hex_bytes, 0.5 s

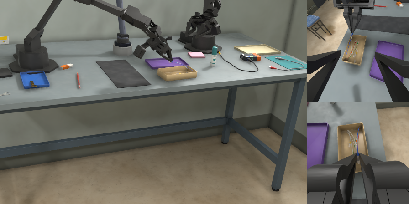R 105 547 1665, 55 81 23, 37 1 -93, 4. L 208 468 1793, -53 66 -54, -59 17 79, 66. Camera 1416, 3 41 91, 100 -6 0

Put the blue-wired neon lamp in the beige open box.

67A81EA3683864C7C3FFF800800800800800800000
